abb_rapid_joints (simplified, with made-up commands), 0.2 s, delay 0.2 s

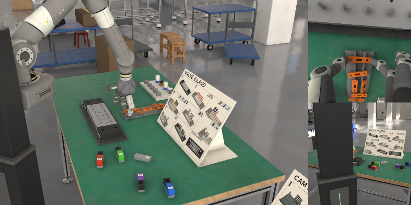R joints 19 50 -12 109 16 28 -100, 500 -247 31, 0 0 -100, 71 70 0, 61, tips 0 -44 176, 30 107 170, 0 40 178, -30 107 170. Torso joints 866. Base. Camera -910 -951 809, 84 33 -42, 37 -93 0
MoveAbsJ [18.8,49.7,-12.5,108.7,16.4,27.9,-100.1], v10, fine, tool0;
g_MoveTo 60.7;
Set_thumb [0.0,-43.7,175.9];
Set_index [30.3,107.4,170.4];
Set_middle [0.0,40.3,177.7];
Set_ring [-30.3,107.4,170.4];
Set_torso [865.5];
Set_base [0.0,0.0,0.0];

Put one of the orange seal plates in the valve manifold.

MoveAbsJ [15.9,43.8,-17.0,114.5,19.6,29.8,-90.7], v200, fine, tool0;
g_MoveTo 45.7;
Set_thumb [0.0,-35.3,174.9];
Set_index [30.3,100.7,173.6];
Set_middle [0.0,27.7,175.8];
Set_ring [-30.3,100.7,173.6];
